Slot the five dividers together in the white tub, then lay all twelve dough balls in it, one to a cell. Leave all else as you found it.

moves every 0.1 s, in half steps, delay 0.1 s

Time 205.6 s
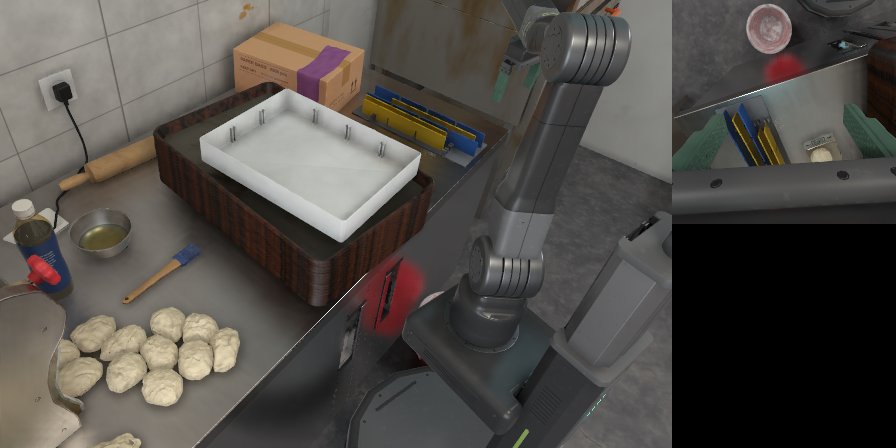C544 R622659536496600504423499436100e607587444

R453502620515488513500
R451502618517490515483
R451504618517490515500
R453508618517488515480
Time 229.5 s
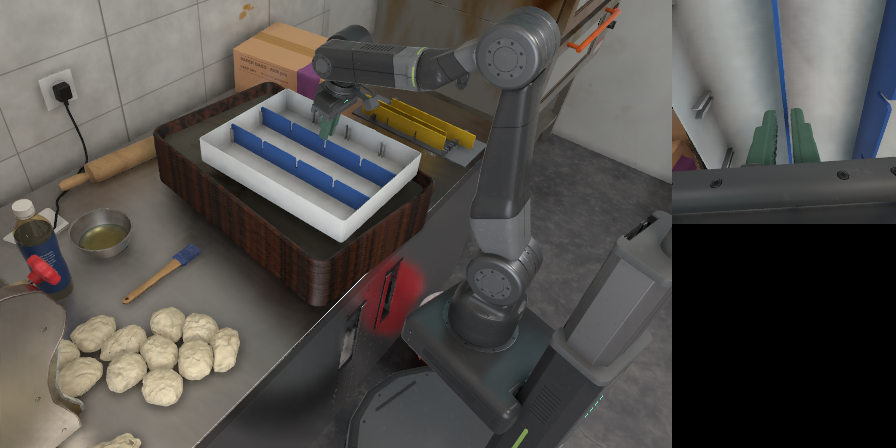C544 R517683513486598511440500420013e584589445

R555454574
R570482593
R576498601
R578500601
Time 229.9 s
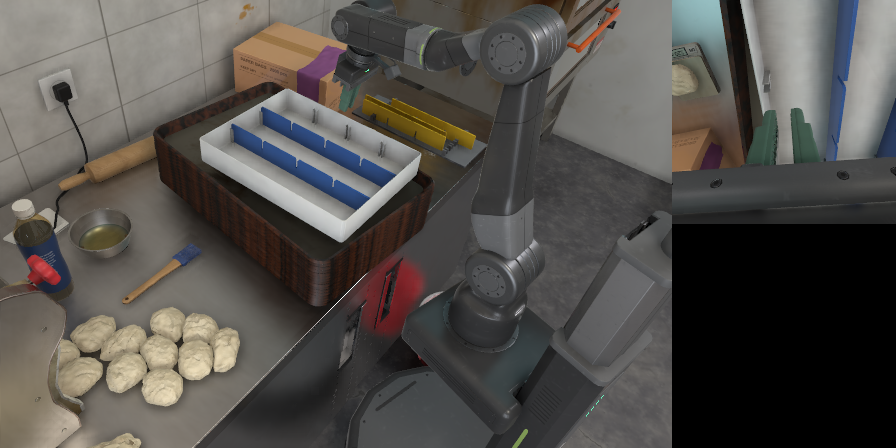C544 R529672530486598510440500420013e587589448

R578500601
R578498601
R576500601502502500500
R576500599
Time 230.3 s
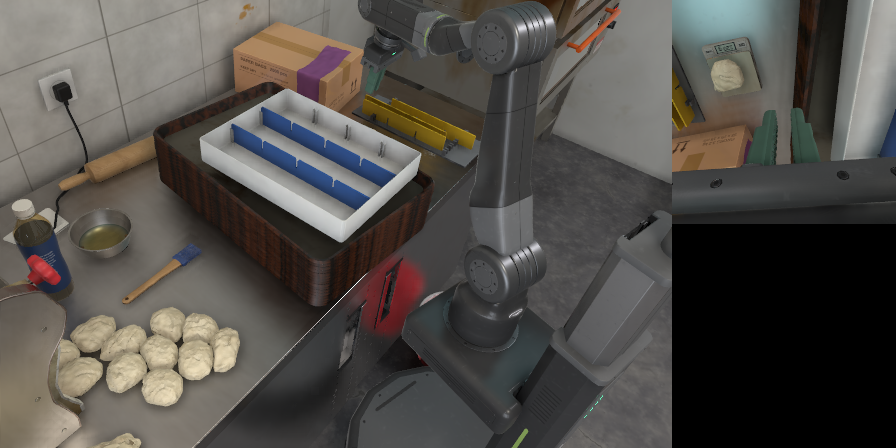C544 R545672552486598510440499420013e586592460

R576500599
R576502601
R574508601
R572518599
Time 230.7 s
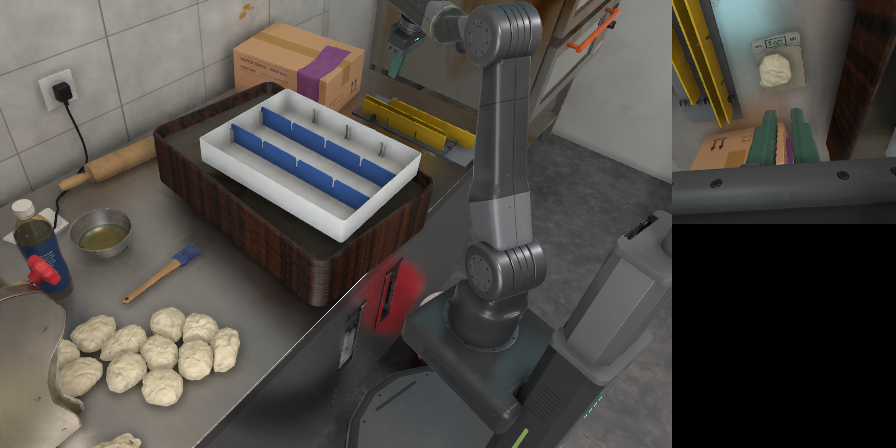C544 R561673574486598510440500420013e587598476

R568528595
R562544587500502498500
R547562576
R531580561
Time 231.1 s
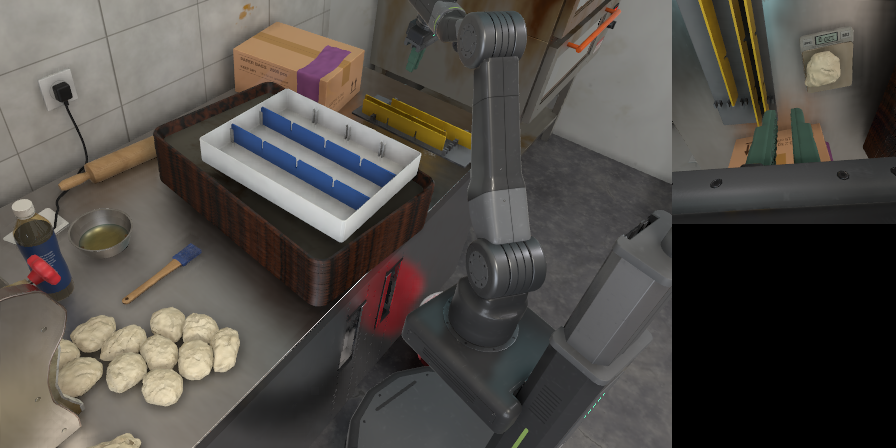C544 R575681594486599510439499421013e589609494

R514594541502500500500
R503602528
R497604518
R497602512
